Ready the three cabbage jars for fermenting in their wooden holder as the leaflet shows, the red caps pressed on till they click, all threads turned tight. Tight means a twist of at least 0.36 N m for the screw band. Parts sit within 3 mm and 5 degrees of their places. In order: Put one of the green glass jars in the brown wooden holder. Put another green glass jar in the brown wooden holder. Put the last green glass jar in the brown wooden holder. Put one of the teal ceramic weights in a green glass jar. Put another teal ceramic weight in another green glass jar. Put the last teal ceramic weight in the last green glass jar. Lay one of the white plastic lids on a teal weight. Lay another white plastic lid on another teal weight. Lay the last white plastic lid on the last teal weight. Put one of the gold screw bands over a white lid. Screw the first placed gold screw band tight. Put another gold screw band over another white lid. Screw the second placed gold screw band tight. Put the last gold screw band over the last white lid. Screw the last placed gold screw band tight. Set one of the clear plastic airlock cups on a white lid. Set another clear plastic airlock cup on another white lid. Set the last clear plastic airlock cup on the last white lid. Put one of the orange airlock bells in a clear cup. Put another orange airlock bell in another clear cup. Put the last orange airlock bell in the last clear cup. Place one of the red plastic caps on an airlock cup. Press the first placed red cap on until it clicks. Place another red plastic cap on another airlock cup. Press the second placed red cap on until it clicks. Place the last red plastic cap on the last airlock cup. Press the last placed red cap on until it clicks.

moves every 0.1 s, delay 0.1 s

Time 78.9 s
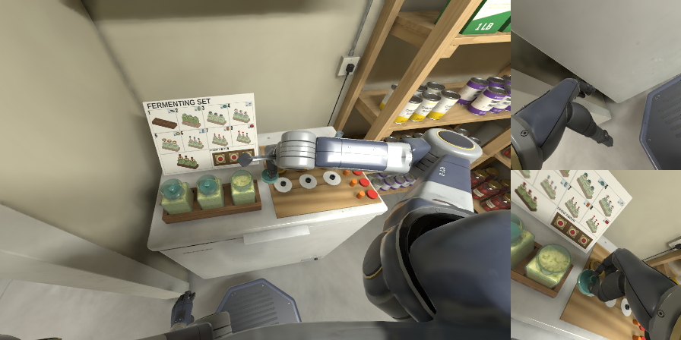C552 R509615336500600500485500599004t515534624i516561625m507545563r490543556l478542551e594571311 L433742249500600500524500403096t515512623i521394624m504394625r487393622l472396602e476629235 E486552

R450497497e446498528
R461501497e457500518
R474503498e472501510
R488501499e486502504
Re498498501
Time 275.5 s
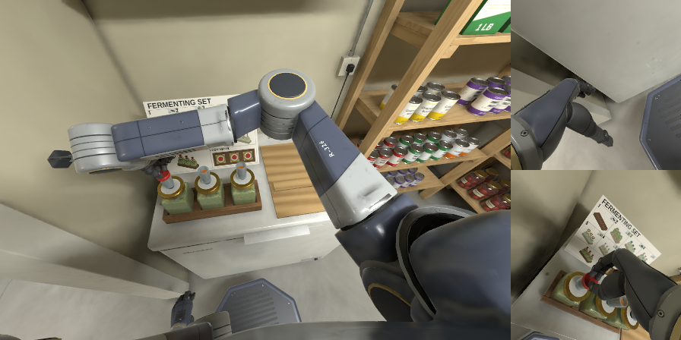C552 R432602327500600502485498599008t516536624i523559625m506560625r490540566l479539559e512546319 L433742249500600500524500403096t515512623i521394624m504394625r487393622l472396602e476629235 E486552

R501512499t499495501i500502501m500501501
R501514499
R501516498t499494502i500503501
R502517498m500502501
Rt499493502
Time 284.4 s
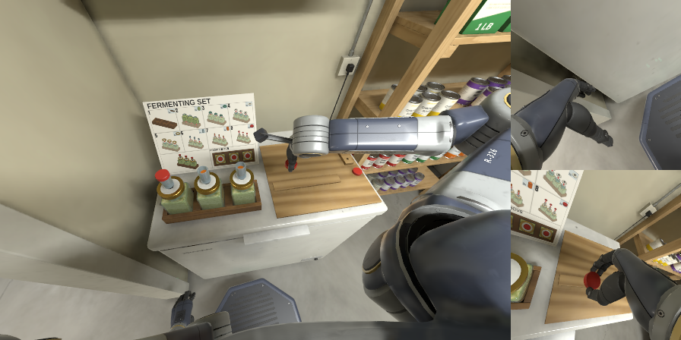C552 R525609341500600500521500598032t515524624i524571626m506570625r490543556l478542551e599547306 L433742249500600500524500403096t515512623i521394624m504394625r487393622l472396602e476629235 E486552

R448479492499491501500
R448481492500491500500e455492526
R447486491500491500500t502512497i499492498m500496499e452491522
R445493491500491500500e450495519
R445498491500491500500t502513497e449500516
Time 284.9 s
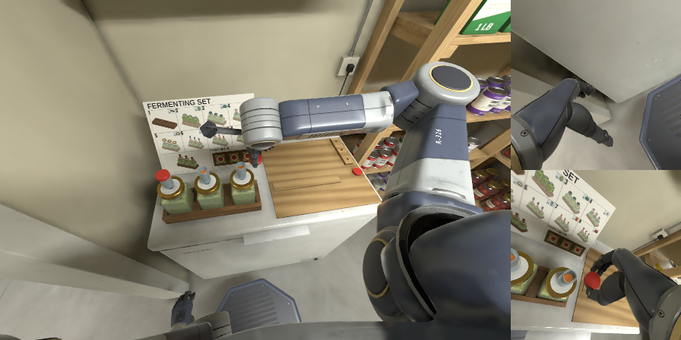C552 R496599337500600499505501600032t516524624i524571626m506570625r490543556l478542551e575544322 L433742249500600500524500403096t515512623i521394624m504394625r487393622l472396602e476628235 E486552

R445501491500491501500t502513497e451502512
R446503491500491501500e452504508
R447503491501492500500e451503504
R455502492501493500500t501515497i498491498m500495499e459503501
R467501494500494501500t502517496i498490498m500494499e472503499
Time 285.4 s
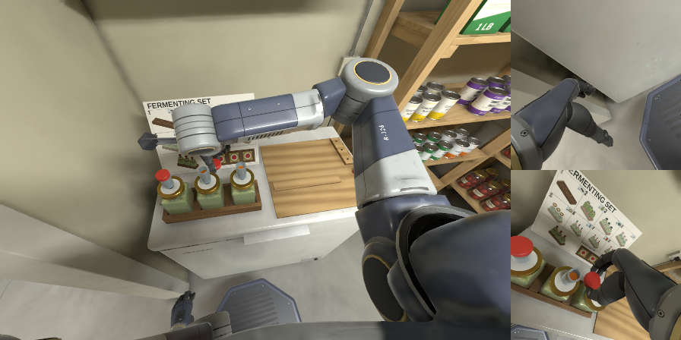C552 R467600333501600500488500599032t516523624i524571626m506570625r490543556l478542551e547545328 L433742249500600500524500403096t515512623i521394624m504394625r487393622l472396602e476628235 E486552

R482501496i499489497
R494500498t501512497i499492498m500496499
hold
hold
hold
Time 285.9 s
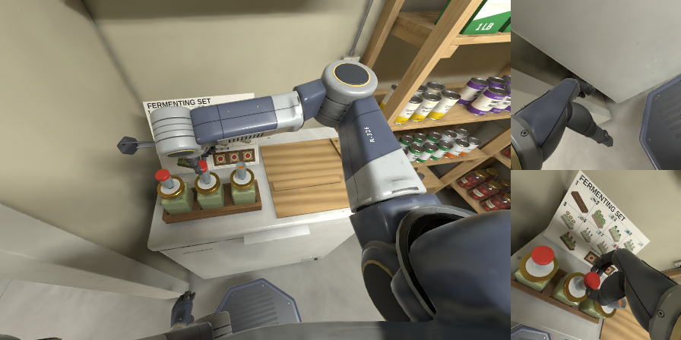C552 R460601332500600499485501599032t516523624i523571626m506570625r490543556l478542551e539546327 L433742249500600500524500403096t515512623i521394624m504394625r487393622l472396602e476629235 E486552

hold
hold
R502500499
hold
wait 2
R500501494508500498500
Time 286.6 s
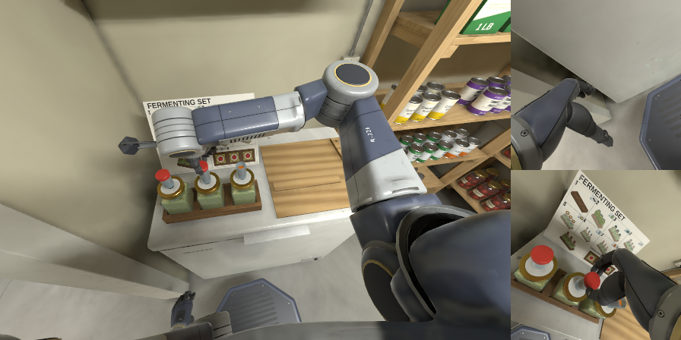C552 R460601332500600499485501599032t516523624i523571626m506570625r490543556l478542551e540546328 L433742249500600500524500403096t515512623i521394624m504394625r487393622l472396602e476629235 E486552

R501503490515500496500
R500503490516500498500
R500503494514500501500
R501503498509500501500
R501501502
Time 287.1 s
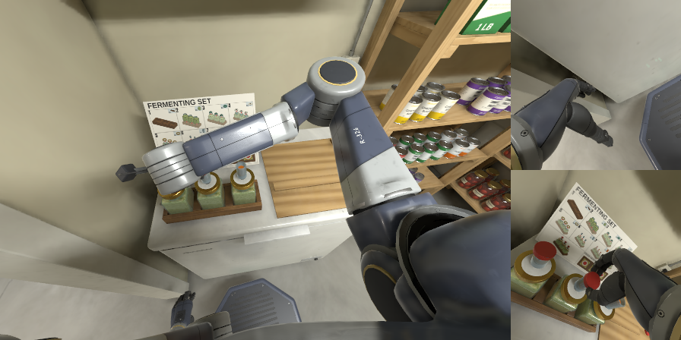C552 R460602330502598521485480597032t516523624i523571626m506570625r490543556l478542551e533544326 L433742249500600500524500403096t515512623i521394624m504394625r487393622l472396602e477629235 E486552

R500500503500500500500
R500500503497500500500e503498500
R500501502492500499500e506499501
R500502503487500498500
R500504503485500498500
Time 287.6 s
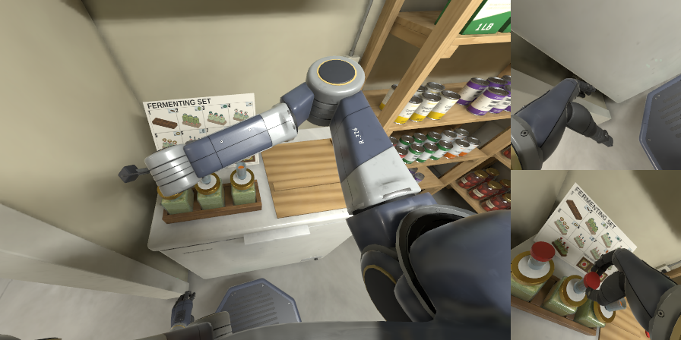C552 R460603331503598518485482597032t516523624i523571626m506570625r490543556l478542551e533544326 L433742249500600500524500403096t515512623i521394624m504394625r487393622l472396602e476629235 E486552

R500503502486500498500
R501502500491500499500
hold
hold
hold
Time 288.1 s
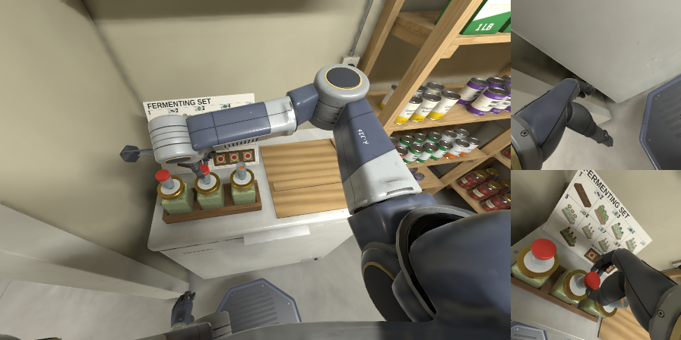C552 R460605331506600499484502599032t516523624i523571626m506570625r490543556l478542551e537547327 L433742249500600500524500403096t515512623i521394624m504394625r487393622l472396602e476629235 E486552

hold
Rt500506499i500496499m500498499
Rt501500500i500499500m500499500
Rt500498500i500501500m500501500
Rt500498500i500503500m500503500
